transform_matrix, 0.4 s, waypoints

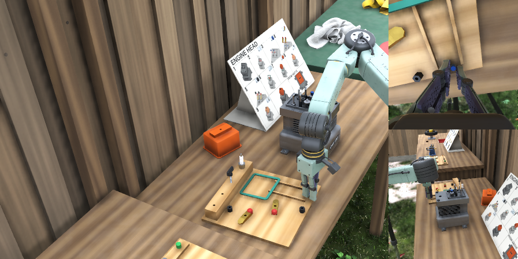R 418 234 32, 0 0 -100, 23 -97 0, 11. Base. Camera -441 1065 1088, 73 -39 -56, -53 -84 -11
matrix: 0.973 0.232 0.002 0.418 0.232 -0.973 0.003 0.234 0.002 -0.002 -1.000 0.032; gripper: 0.011
base: 0.000 0.000 0.000

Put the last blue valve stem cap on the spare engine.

matrix: 0.973 0.233 0.002 0.418 0.233 -0.973 0.002 0.234 0.002 -0.001 -1.000 0.033; gripper: 0.000
